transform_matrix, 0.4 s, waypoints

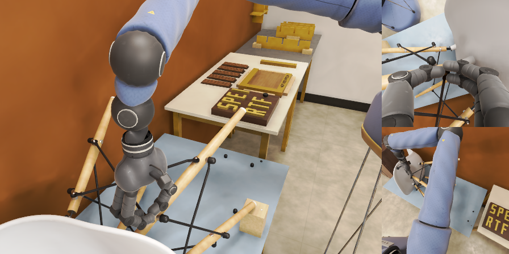R 752 56 376, -3 4 -100, 80 60 0, 0, tips 0 -12 159, 15 4 157, -15 13 161. Base. Camera 686 528 889, -5 -86 -51, -100 6 0
matrix: -0.598 0.800 -0.033 0.752 0.799 0.599 0.043 0.056 0.054 -0.001 -0.999 0.376; gripper: 0.000; thumb: 0.000 -0.012 0.159; index: 0.015 0.004 0.157; middle: -0.015 0.013 0.161
base: 0.000 0.000 0.000

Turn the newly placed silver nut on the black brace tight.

matrix: -0.205 0.979 -0.013 0.755 0.977 0.206 0.052 0.058 0.054 -0.002 -0.999 0.375; thumb: 0.000 -0.013 0.159; index: 0.015 0.005 0.157; middle: -0.015 0.014 0.161
